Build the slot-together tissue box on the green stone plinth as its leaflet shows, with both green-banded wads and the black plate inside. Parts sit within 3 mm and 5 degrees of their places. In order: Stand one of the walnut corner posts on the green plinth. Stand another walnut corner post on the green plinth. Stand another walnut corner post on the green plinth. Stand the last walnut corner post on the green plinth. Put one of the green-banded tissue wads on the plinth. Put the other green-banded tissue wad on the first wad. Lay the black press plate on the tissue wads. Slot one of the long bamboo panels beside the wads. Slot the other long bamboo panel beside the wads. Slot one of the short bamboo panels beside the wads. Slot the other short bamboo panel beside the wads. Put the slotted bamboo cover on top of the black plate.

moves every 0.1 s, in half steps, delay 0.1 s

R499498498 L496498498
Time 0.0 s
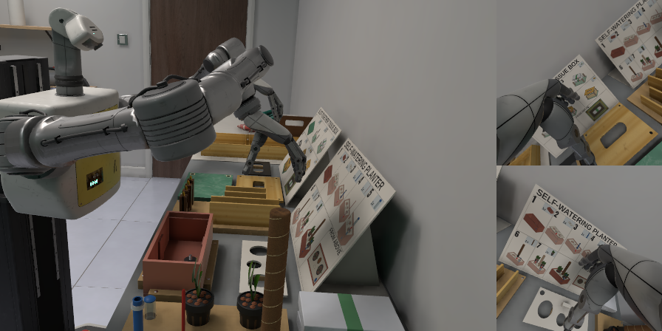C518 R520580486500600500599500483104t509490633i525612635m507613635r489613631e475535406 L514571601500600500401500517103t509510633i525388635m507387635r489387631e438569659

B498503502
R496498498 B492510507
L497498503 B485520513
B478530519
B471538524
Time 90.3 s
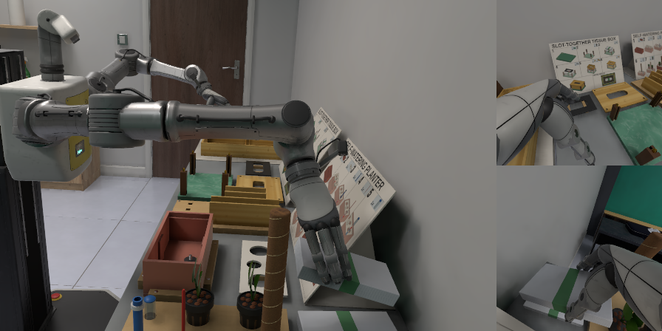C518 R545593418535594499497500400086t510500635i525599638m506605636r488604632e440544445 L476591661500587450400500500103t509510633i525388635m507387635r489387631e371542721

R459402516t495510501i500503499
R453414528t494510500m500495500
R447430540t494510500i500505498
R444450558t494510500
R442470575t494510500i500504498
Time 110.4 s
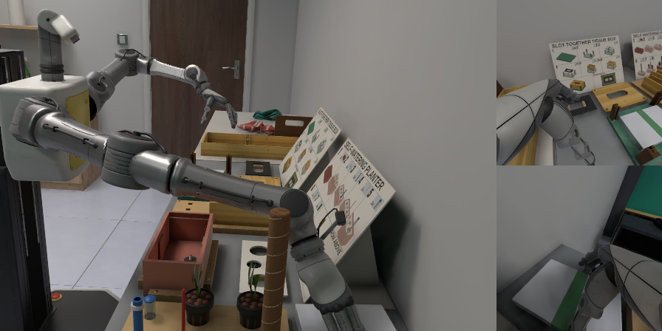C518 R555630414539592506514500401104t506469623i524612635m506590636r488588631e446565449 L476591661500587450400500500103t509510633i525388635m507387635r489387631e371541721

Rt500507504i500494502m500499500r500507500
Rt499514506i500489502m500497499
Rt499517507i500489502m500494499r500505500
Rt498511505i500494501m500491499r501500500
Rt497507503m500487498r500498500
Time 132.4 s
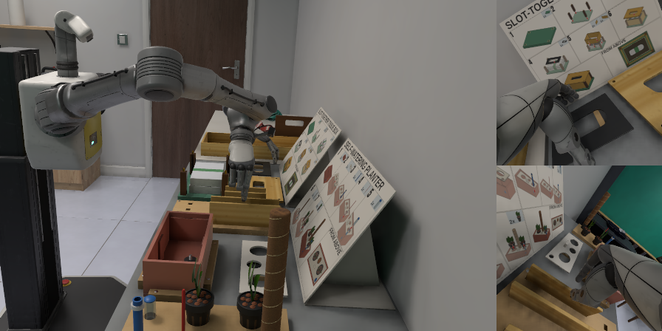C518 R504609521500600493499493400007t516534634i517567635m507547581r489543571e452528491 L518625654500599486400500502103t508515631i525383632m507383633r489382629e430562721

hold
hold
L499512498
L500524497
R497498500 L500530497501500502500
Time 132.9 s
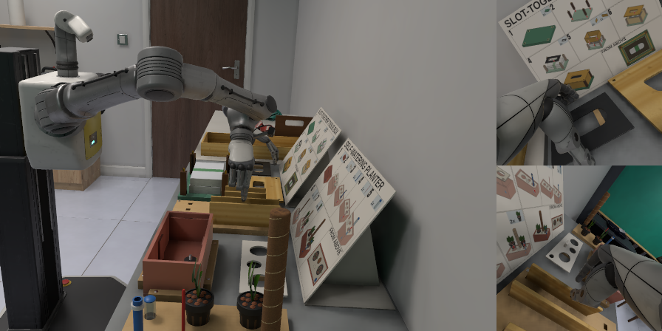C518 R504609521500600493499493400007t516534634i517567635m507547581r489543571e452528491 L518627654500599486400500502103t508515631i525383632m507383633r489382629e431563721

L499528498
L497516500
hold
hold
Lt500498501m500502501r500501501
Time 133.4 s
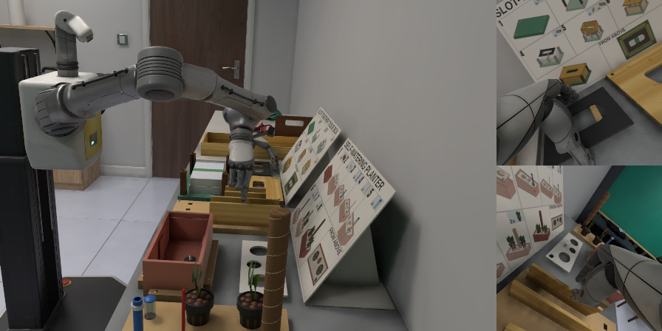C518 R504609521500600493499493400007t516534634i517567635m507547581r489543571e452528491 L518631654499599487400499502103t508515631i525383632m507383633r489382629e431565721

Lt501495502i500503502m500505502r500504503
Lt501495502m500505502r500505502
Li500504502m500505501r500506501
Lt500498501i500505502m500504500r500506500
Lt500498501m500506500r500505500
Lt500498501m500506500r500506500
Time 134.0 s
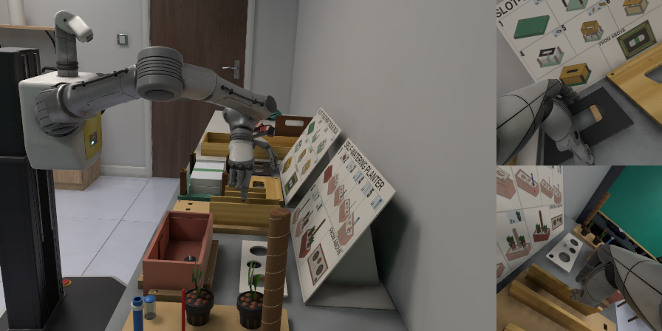C518 R504609521500600493499493400007t516534634i517567635m507547581r489543571e452528491 L518631654499599487400499502103t509510633i525388635m506390635r489390631e431565721

Lt500498500i500504500m500506500r500506500
Lt500498500i500505500m500501500r500506500
Lt500499500r500501500
Li500504500
Li500505500
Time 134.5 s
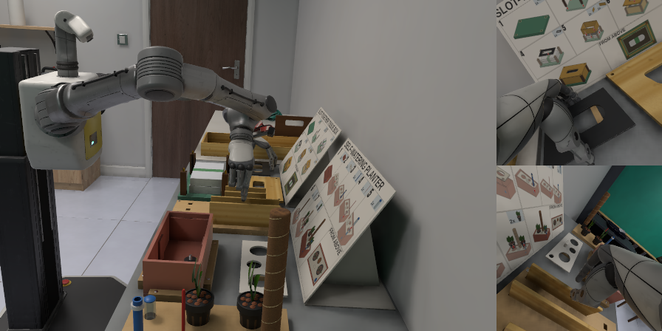C518 R504609521500600493499493400007t516534634i517567635m507547581r489543571e452528491 L518631654499599487400499502099t509510633i525395635m506394635r489396631e431565721

Lt500495501i501500500m500501500r500501500
Lt501486503i500503501m500504501r500502501
Lt501478503i499508501m500506500r500503501
Lt501474503i499514502m500508500r500505501
Lt500476503r500504500
Lt500476502
Lt500476502
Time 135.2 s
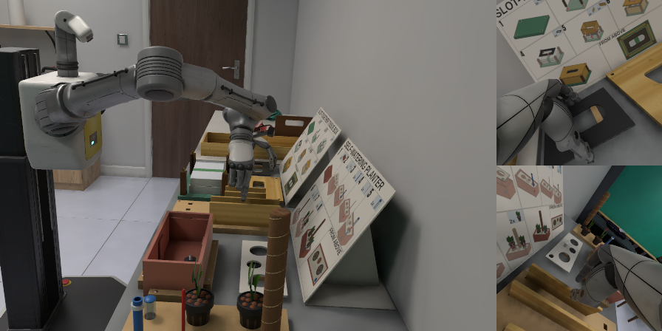C518 R504609521500600493499493400007t516534634i517567635m507547581r489543571e452528491 L518631654499599487400499502095t509507633i525396636m507395635r489395631e431565721

Lt500476502i499513501r500505501
Lt500476502
L497496500t500476502
L497482500t500476502r500504500
L499464498t500475502
L499452498t500475502
L497446500t500475502
L493438495t500476502r500505501
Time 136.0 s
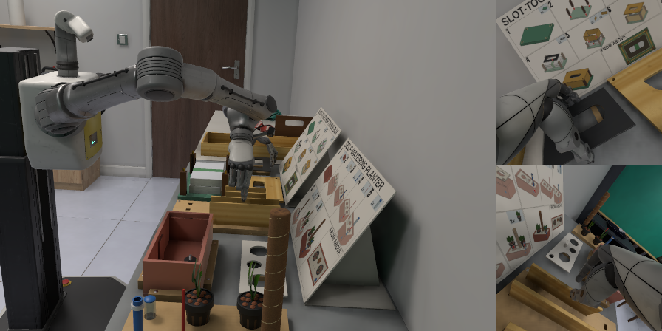C518 R504609521500600493499493400007t516534634i517567635m507547581r489543571e452528491 L518624654499599487400499502095t509507633i525396636m506396635r489396631e430561721

L492428491t500476502
L486428486t500476502
L482432481t500475503r500504500e502460493
L477440475t500475503e504466492
L475446472t499475503
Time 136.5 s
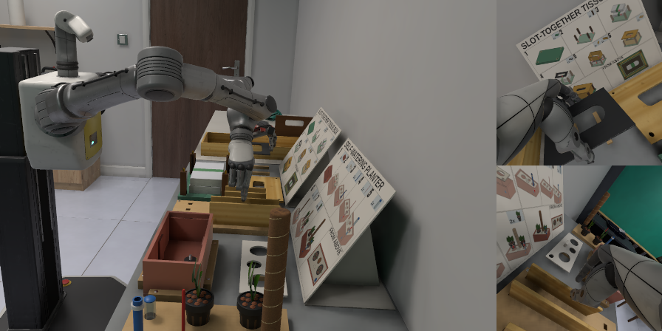C518 R504609521500600493499493400007t516534634i517567635m507547581r489543571e452528491 L515607650499599487400500502095t509507633i525396636m506396635r489396631e430551721

L470454465t499475502
L466462458t499475502
L462470453t499475502r500505501
L457474450t499476502
L453482445t499476502
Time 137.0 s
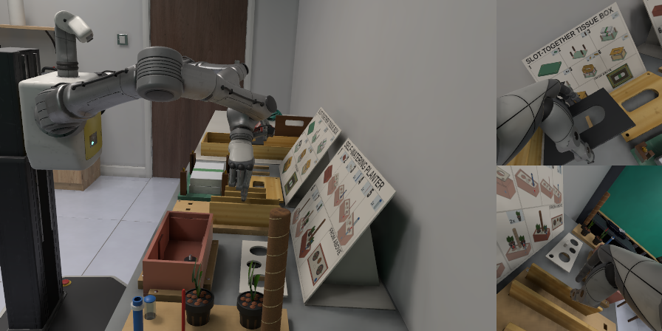C518 R504609521500600493499493400007t516534634i517567635m507547581r489543571e452528491 L507597640499599486400500502095t509507633i525396636m506396635r489396631e431545718

L451488439t499475502r500504500
L446498433t499475502
L442502428t499475502
L436510424t499476502
L434514422t499476502
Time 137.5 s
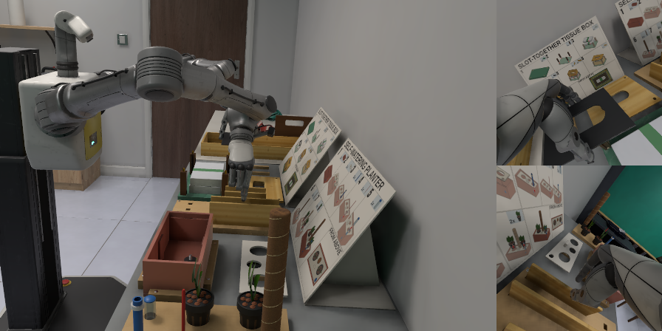C518 R504609521500600493499493400007t516534634i517567635m507547581r489543571e452528491 L493596622500599486400500502095t509507633i525396636m506396635r489396631e437542710

L434520422t499476502
L436524424t499476502
L442524431t499476502
L451522442t499476502
L462518456t499476502
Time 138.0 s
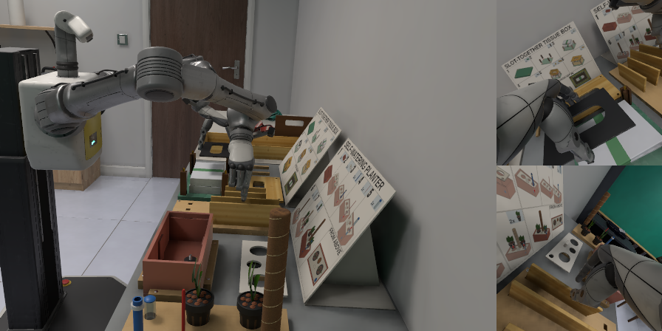C518 R504609521500600493499493400007t516534634i517567635m507547581r489543571e452528491 L477602603499599487400500502095t509507633i525396636m506396635r489396631e447543695

L472512469t499476502
L485504484t498476502r501505501
Lt498476502
Lt498476502
Lt498476502r500504500
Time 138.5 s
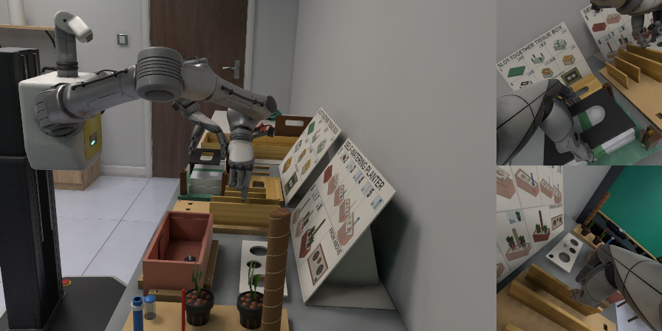C518 R504609521500600493499493400007t516534634i517567635m507547581r489543571e452528491 L472604597499599487400499502095t509507633i525396636m507396635r489396631e450544690

Lt498476502
Lt498476502
L500504503499500498500t498476502
L501514504497500500500t498476502
L501522504497500500500t498476502
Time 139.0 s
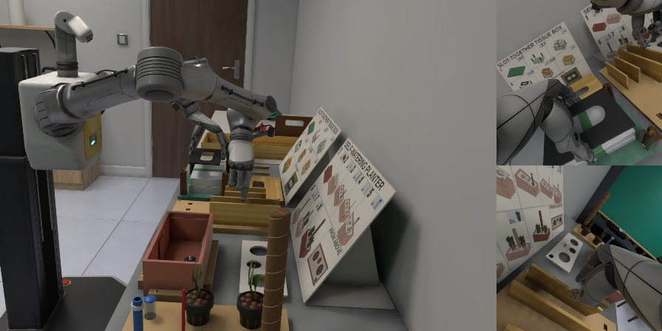C518 R504609521500600493499493400007t516534634i517567635m507547581r489543571e452528491 L473605597500599486400500502095t509507633i525396636m507396635r489396631e450544691

L503526503497500500500t498476502
L501526502t498476502
L498526501t498476502
L496524501t498476502
L496518501t498476502
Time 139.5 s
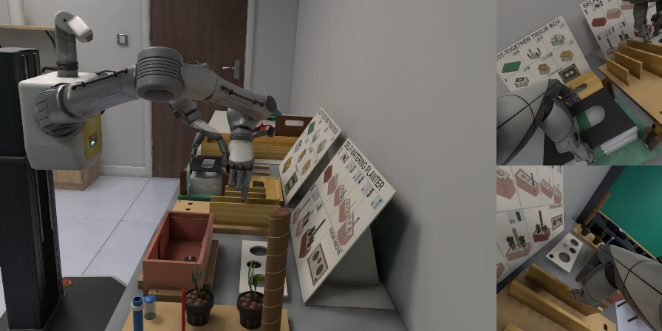C518 R504609521500600493499493400007t516534634i517567635m507547581r489543571e452528491 L473613597499599485400500502095t509507633i525396636m507396635r489396631e450550692

L498510501t498476502
Lt498476502
Lt498476502
Lt498476502
Lt498476502
Lt499488502i500506501m500504500r500502500
Lt500501500i500501500m500501500r500500501
Li500499500m500499500r500499500
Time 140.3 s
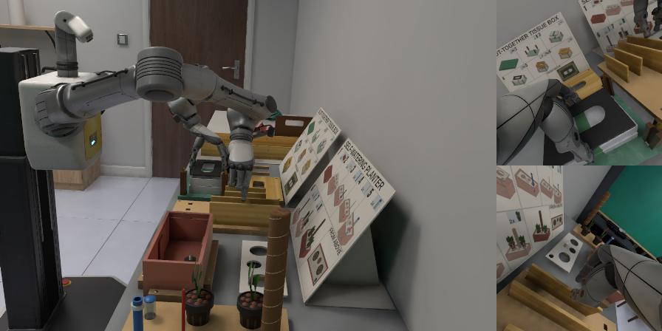C518 R504609521500600493499493400007t516534634i517567635m507547581r489543571e452528491 L473615597499599485400500502095t509508633i525396636m507396635r489396631e450551692

hold
Lt500499500i500499500m500498500r500498500
Lt500501500i500497500m500497500r500497500
Lt499504499i500493499m500493500r500493500
Lt499505498i500492498m500492499r500491499
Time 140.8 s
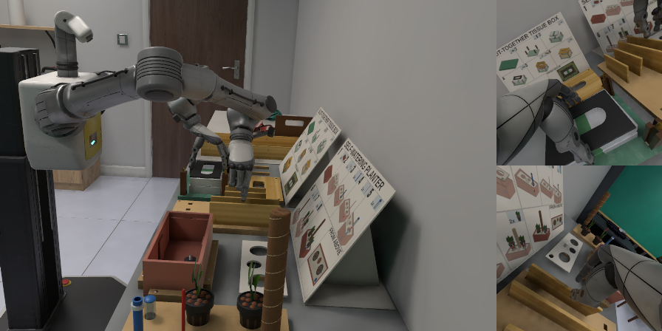C518 R504609521500600493499493400007t516534634i517567635m507547581r489543571e452528491 L473615597499599485400500502101t509510633i525393635m507393635r489392631e450551692

Lt500502499
hold
hold
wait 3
R501510502499502498500 L498480501
R503522503 L497462503
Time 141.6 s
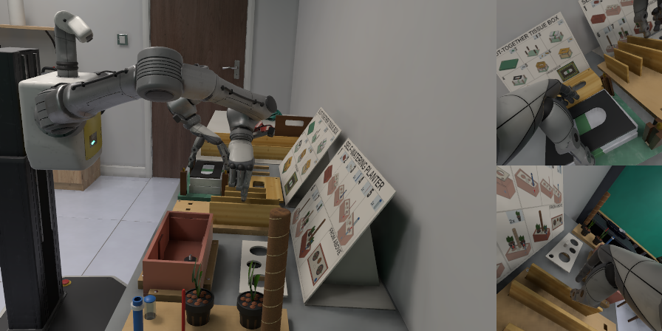C518 R504609521500600493498493400007t516534634i517567635m507547581r489543571e452528492 L473615597499599485400500502103t508513632i525386634m507386634r489384630e450550692

R503530503 L497450503
R500530503t500501500i500498500 L498448507
R498518501t500504500i500495500 L499448521497500500500
L500454541492502499500
Rt501504500i501495500 L500462570487500500500
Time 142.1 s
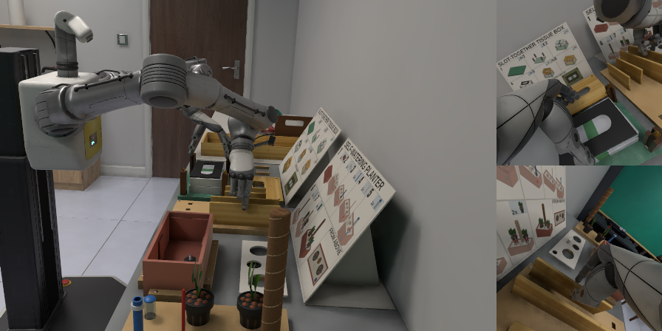C518 R505616521500600493498493400004t516535634i517565636m507547581r489543571e454532493 L473603599500599484400500502103t508513632i525386634m507386634r489384630e448544695

Rt501504500i501495500 L500470592486500501500
Ri501495500 L502480601486500501500
Rt500504500i500495500 L503486606484500500500e402512608
R497498500t501506498i501493497m500500499r500500499 L503492606483500501500e391508601
Rt502517493i503482492m500500497r500500497 L502494607483500501500
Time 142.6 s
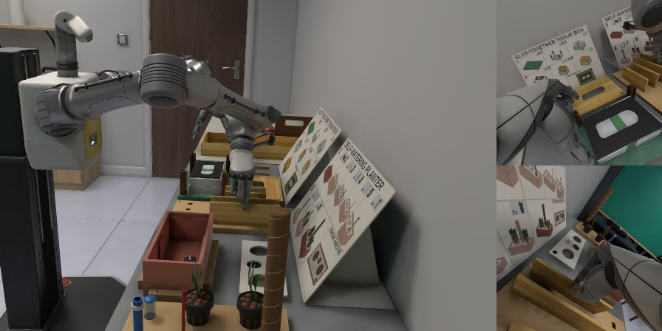C518 R505616522500600493498493400000t517540635i517559636m506547581r489543571e454531492 L474596624500595470400500502103t508513632i525386634m507386634r489384630e422544727

Rt503528487i505473485m500500496 L502494607483500501500
Rt503529486i506472485r500500497 L503494606483500501500
Rt503529487i506471485m500500497r500500497 L502494604483500501500
Rt503528487m500500497r500500497 L503494606483500501500
Rt503528487m500500497r500500497 L502496604483500501500
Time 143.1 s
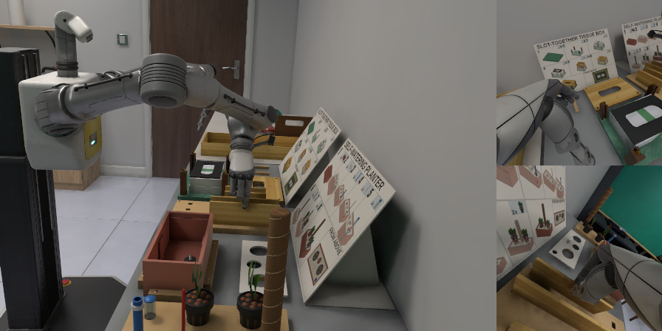C518 R505616522500600493498493400000t517542634i518557635m506547575r489543567e454532492 L475594652499590456400500503103t508513632i525386634m507386634r489384630e392546743

Rt503528487m500500497r500501497 L502496601484498500500
Rt503528487m500500497r500501497 L503496593484498500500
Rt503528487m500500497r500501497 L503496580487500500500
Rt503528487m500500497r500501498 L502498560490500500500
Rt503528487m500501497 L500500541493500501500
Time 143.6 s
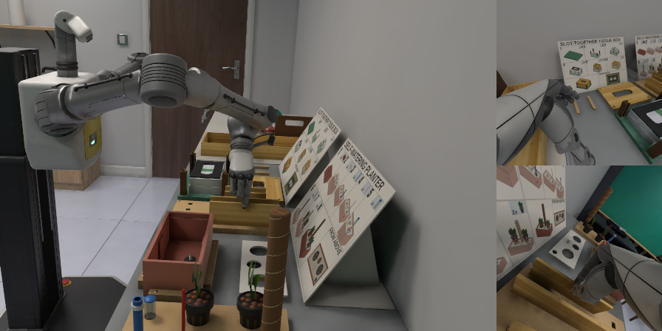C518 R505616522500600493498493400000t517542634i518557635m507547571r489545562e454532493 L477593677499583445400501502103t508513632i525386634m507386634r489384630e375546747

Rt503528487r500502499 L499498518
Rt503528487m500501498 L498498504497500500500
Rt503528487
Rt503528487
Rt503528487
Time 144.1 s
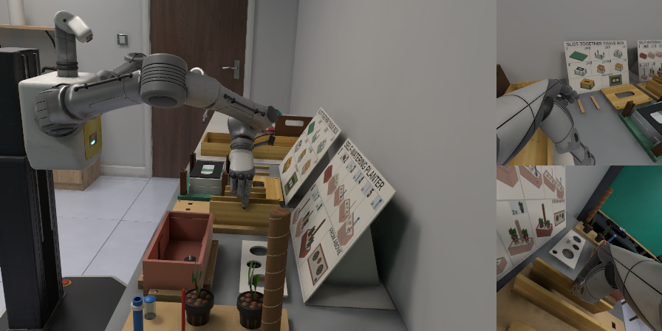C518 R505616522500600493498493400000t517542634i518557635m507549568r489547560e454532493 L477593681499581442400501502103t508513632i525386634m507386634r489384630e373547747

Rt503528487
Rt503528487 L499498496
Rt503528487 L498498494
Rt503528487
Rt503528487
Rt503528487
Rt503528487
R499490498t503528487
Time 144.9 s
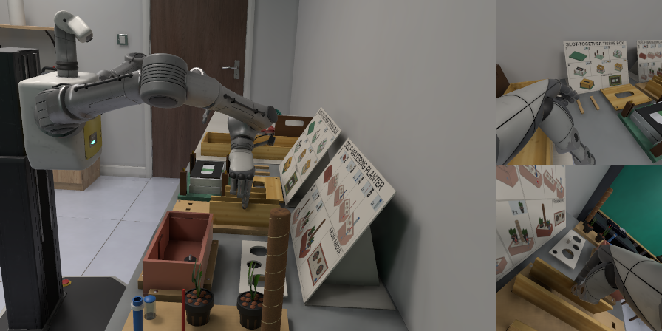C518 R505616522500600493498493400000t517542634i518557635m507549568r489547560e454532493 L477593680499581442400501502103t508513632i525386634m507386634r489384630e373547747

R499472498t503528487
R499458498t503528487
R497450500t503528487
R496442501500498500500t502528487e490470503
R495430504500496500500t502528487e484450513
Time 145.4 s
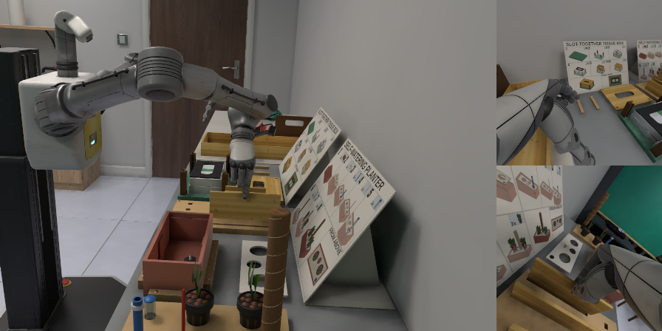C518 R505605522500600493498493400000t517542634i518557635m507549568r489547560e451526492 L477593680499581442400500502103t508513632i525386634m507386634r489384630e373547747

R496426511500494500500t502528487e483446517
R495426519500488500500t502528487e484454515 L497498500
R493434526500484500500t502528487e485458517
R491444530500482500500t502528487e485454523
R491454536500478500500t502528487e488460523
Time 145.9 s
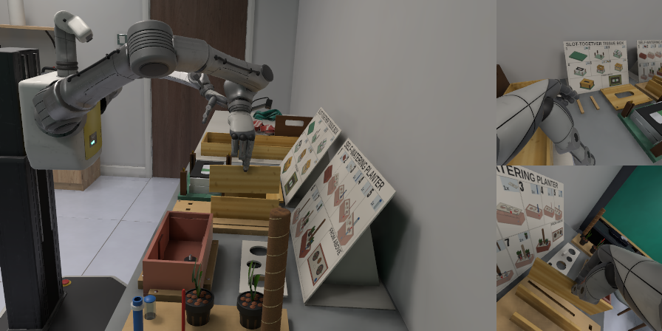C518 R504589527501600493508493401000t517542634i518557635m507549568r489547560e447515494 L477593680499581442400500502103t508513632i525386634m507386634r489384630e373547747

R489460540500474500500t502528487
R488466548500470500500t502528487
R486472555500466500500t502528487
R485476558500464500500t502528487
R483482562500464500500t502528487
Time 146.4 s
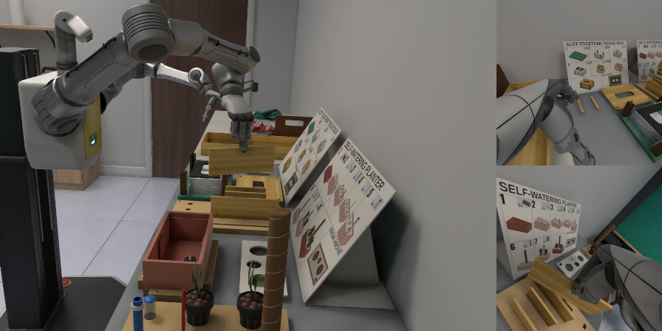C518 R501579542503600493538492408000t517542634i518557635m507549568r489547560e444506500 L477593680499581442400500502103t508513632i525386634m507386634r489384630e373547747

R483490562500462500500t502528487
R483494562500462500500t502528487
R485498561503462500500t502528487
R485502561503462500500t502528487e504492520
R485506561502462499500t502528487
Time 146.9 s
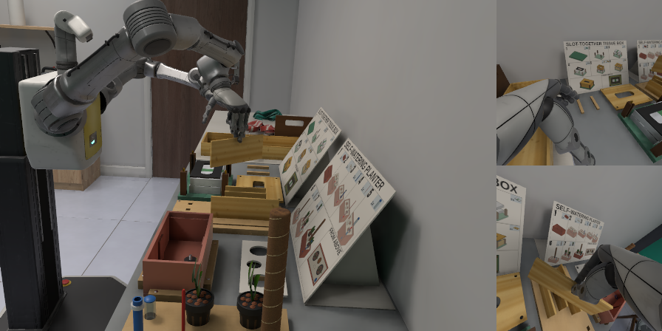C518 R498578557505600494565492424000t517542634i518557635m507549568r489547560e444504504 L477593680499581442400500502103t508513632i525386634m507386634r489384630e373547747

R483506562502462499500t502528487
R482508561500462500500t502528487e516514513
R485510561500462500500t502528487
R485514561503462500500t502528487
R483514562503462500500t502528487
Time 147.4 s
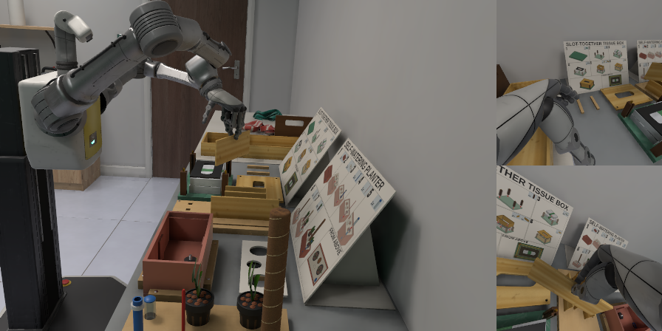C518 R494581575507600496587492452000t517542634i518557635m507549568r489547560e447504509 L477593680499581442400500502103t508513632i525386634m507386634r489384630e373547747

R482516561502460499500t502528487
R485516561502462499500t502528487
R485516558502464499500t502528487
R486516553503466500500t502528487
R488514543503472500500t502528487i506471484
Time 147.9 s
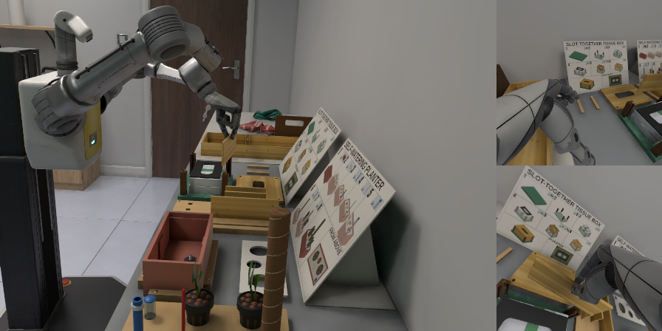C518 R490585592508600498598492484000t517542634i518557635m507549568r489547560e450506515 L477593680499581442400500502103t508513632i525386634m507386634r489384630e373547747

R491510530500480500500t502528487e507506515
R494506518502488499500t502528487e504502512
Rt502528487
Rt502528487
Rt502528487
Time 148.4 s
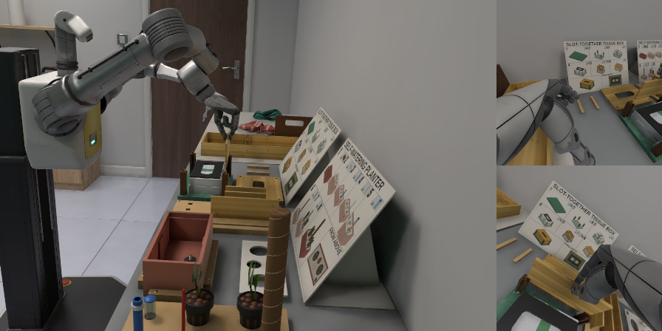C518 R489588598508600500600492497000t517542634i518557635m507549568r489547560e452508517 L477593680499581442400501502103t508513632i525386634m507386634r489384630e373547747

Rt502528487
R499498498t502528487
Rt502528487
R500498497t502528487
Rt502528487
Rt502528487
Rt502528487
Rt502528487
R497498497t502528487
R497500497498500501500t502528487
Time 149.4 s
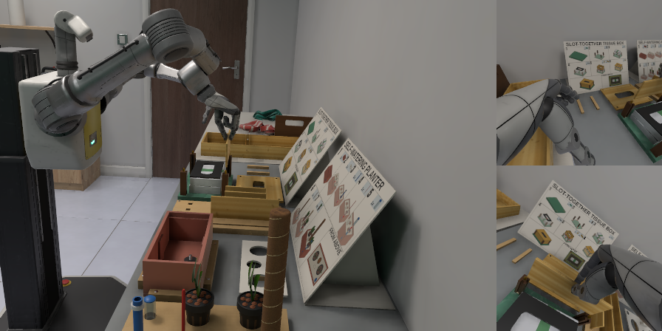C518 R489588598508600500600492497000t517542634i518557635m507549568r489547560e452508517 L477593680499581442400500502103t508513632i525386634m507386634r489384630e373547747

R499500496500500503500t502528487
R499502496t502528487
R497502497t502528487
R497502497500502500500t502528487
R497504497t502528487
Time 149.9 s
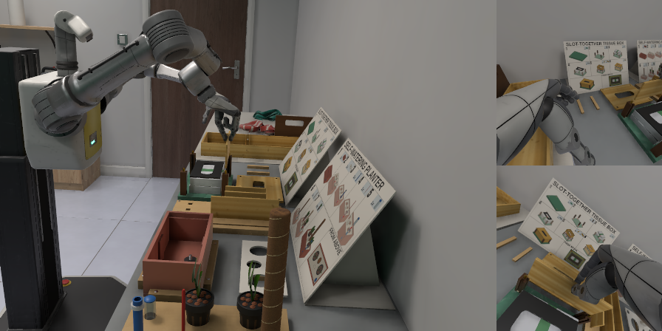C518 R489588598507600500600493497000t517542634i518557635m507549568r489547560e452508517 L477593680499581442400500502103t508513632i525386634m507386634r489384630e373547747

R499506498t502528487
R499508498t502528487
R497508497t502528487
R496508498t501528487
R496508498t501528487
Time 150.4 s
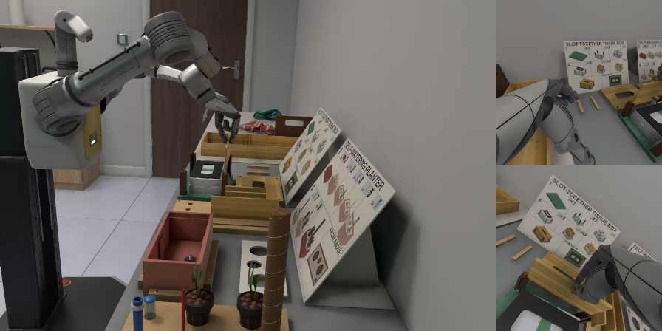C518 R489591597507600500600493497000t517542634i518557635m507549568r489547560e453509517 L477593680499581442400500502103t508513632i525386634m507386634r489384630e373547747

R499510498t501528487
R499510498t501528487
R499508498t501528487
Rt501528487
Rt501528487
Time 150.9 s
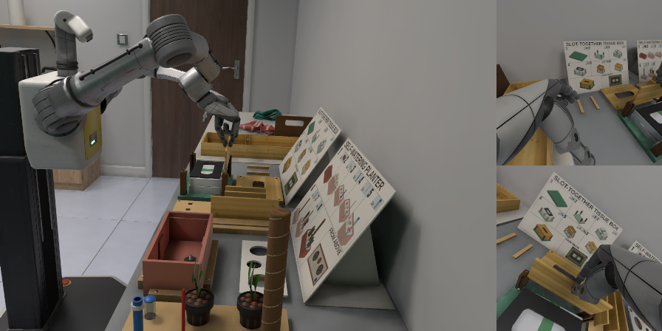C518 R489594598507600500600493496000t517542634i518557635m507549568r489547560e454511518 L477593680499581442400500502103t508513632i525386634m507386634r489384630e373547747

Rt501528487
Rt501528487
R497498497t501528487
R497500497t501528487
R497512497t501528487
R499526498498500501500t501528487
R499536498t501528487
R499542498t501528487
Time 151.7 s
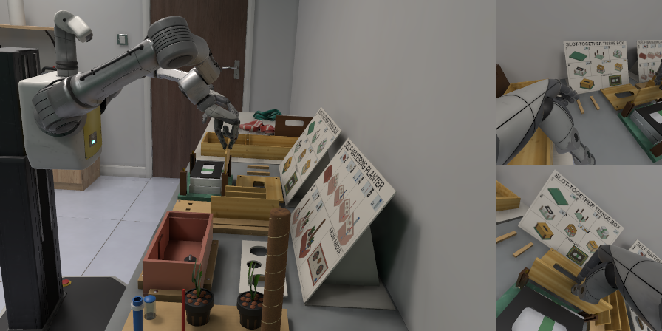C518 R489597598506600499600494497000t517542634i518557635m507549568r489547560e456513519 L477593680499581442400501502103t508513632i525386634m507386634r489384630e373547747

R497548497t501528487
R497548497t501528487
R497540497t501528487
R499528498t501528487
R499520498t501528487
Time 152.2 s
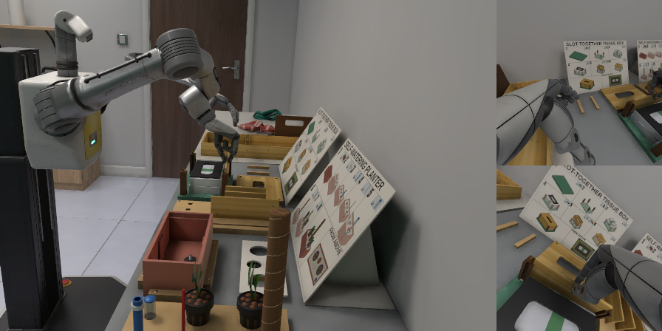C518 R489609597506600499600494497000t517542634i518557635m507549568r489547560e459519522 L477593680499581442400500502103t508513632i525386634m507386634r489384630e373547747

R497514497t501528487
R497506497t501528487
Rt501528487
Rt501528487
Rt501528487
Rt500522491i504478489
Rt500508497i501492497
Rt500499500i499500500
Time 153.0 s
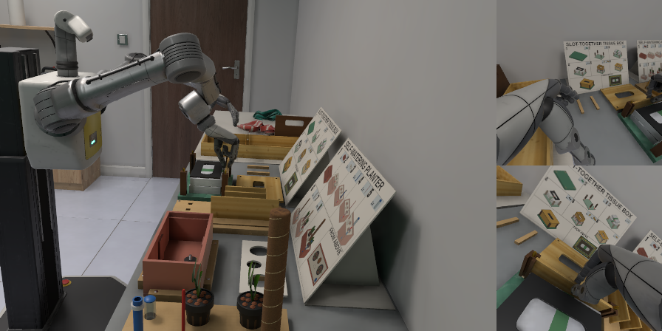C518 R489612597506600499600494496000t517541634i518558635m507549568r489547560e460521522 L477593680499581442400500502103t508513632i525386634m507386634r489384630e373547747

Ri499500500
Ri500501500
Rt500500499
Rt500498499i500502499
Rt499495500i499506499m500499503r500499503
Ri499507500m500499505r500499506
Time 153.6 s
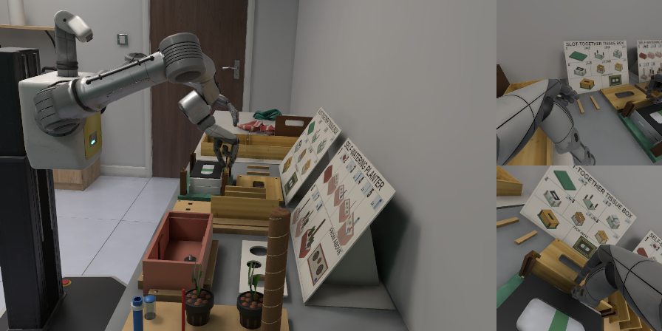C518 R489612597506600499600494497001t516537633i517561635m507548568r489546561e460521522 L477593680499581442400500502103t508513632i525386634m507386634r489384630e373547747

Rt499498501i499504501m500499508r500499506
Rm500499506r500499506
Rm500501504r500498504
Rm500500502r500498503
Rm500500502r500499502
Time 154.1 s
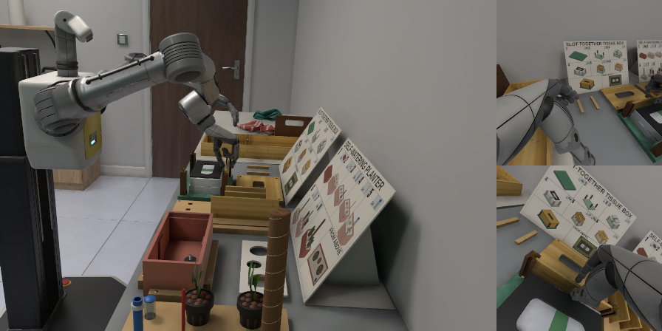C518 R489612597506600499600494497005t516535634i517566636m507547577r489544570e460521522 L477593680499581442400500502103t508513632i525386634m507386634r489384630e373547747

Rm500500502
R499496498m500500502
R499478498m500500502
R497458497t500499500i500501500e487474493
R496446495
R498444491500504500500
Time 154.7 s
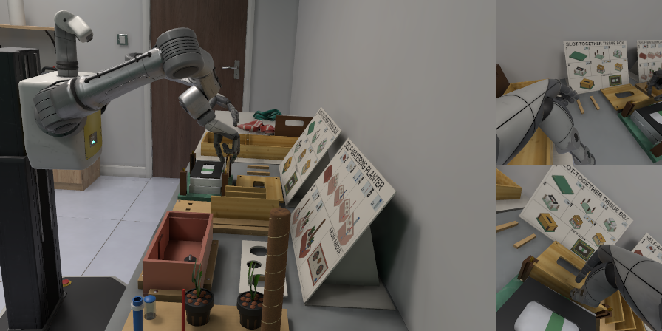C518 R489605597506600499600494497006t516534634i517566636m507547580r489543571e458516521 L477593680499581442400500502103t508513632i525386634m507386634r489384630e373547747

R503452482500512500500i500501500
R507466471500518500500
R507478458500526500500
R510486448500534500500
R510494446500538500500
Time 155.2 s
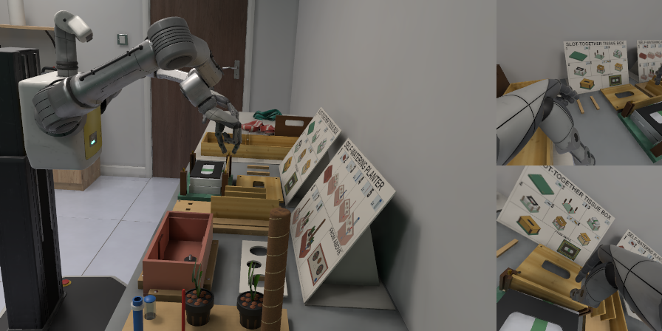C518 R491597590506600499598493480007t516534634i517567636m507547580r489543571e455512517 L477593680499581442400500502103t508513632i525386634m507386634r489384630e373547747

R512500444500538500500
R512504442500538500500
R512506442500540500500
R512508442497540500500e502506496
R512510442497538500500e503506497
